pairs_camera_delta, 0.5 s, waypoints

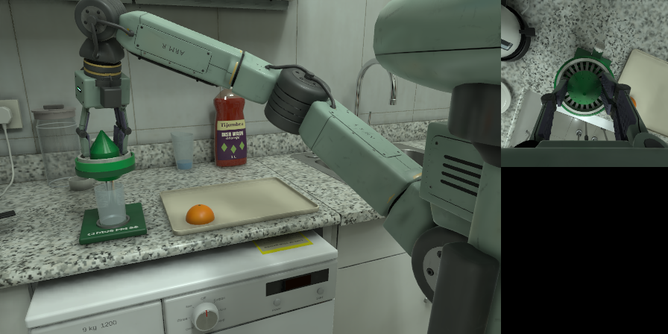R -300 -45 717, -20 85 48, 74 -19 64, 56. Base. Camera 1241, -1 -96 -28

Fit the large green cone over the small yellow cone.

position x=+0 y=+6 z=+1 rotation rx=+0.1 ry=+0.0 rz=+0.0 grip=+15 | base forward=+0 left=+0 turn_left=+0.0
